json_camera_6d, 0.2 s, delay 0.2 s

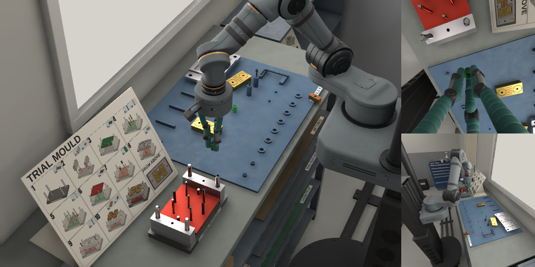R 37 29 1763, 1 74 67, -100 -3 6, 14. Base. Camera 1331, -1 -74 -67
{"arm": {"position": [0.037, 0.029, 1.763], "rotation": [-0.066, 0.672, -0.738, -0.998, -0.034, 0.059], "gripper": 0.014}, "base": [0.000, 0.000, 0.000]}

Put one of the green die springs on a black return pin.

{"arm": {"position": [-0.025, 0.068, 1.690], "rotation": [0.049, 0.672, -0.739, -0.999, 0.036, -0.033], "gripper": 0.000}, "base": [0.000, 0.000, 0.000]}
